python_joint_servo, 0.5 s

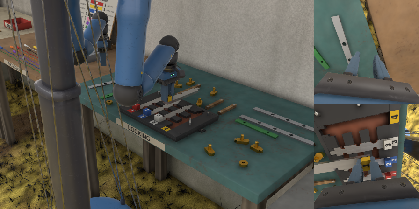R joints -19 -19 129 1 -111 -71, 293 -138 96, -1 1 -100, -100 0 1, 22. L joints 34 -2 113 0 -111 -65, 359 399 90, 0 0 -100, 52 85 0, 37. Torso joints 787. Base. Camera -714 -1145 769, 61 65 -44, 73 -69 0
right.servo_j([-0.338, -0.333, 2.254, 0.016, -1.929, -1.231])
right.gripper.move(0.022)
left.servo_j([0.585, -0.039, 1.970, -0.001, -1.931, -1.136])
left.gripper.move(0.037)
torso.move(0.787)
base.move(0.000, 0.000, 0.000)

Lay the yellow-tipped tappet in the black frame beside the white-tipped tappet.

right.servo_j([0.084, -0.594, 2.376, 0.003, -1.783, -1.658])
right.gripper.move(0.000)
left.servo_j([0.584, -0.039, 1.969, -0.001, -1.930, -1.136])
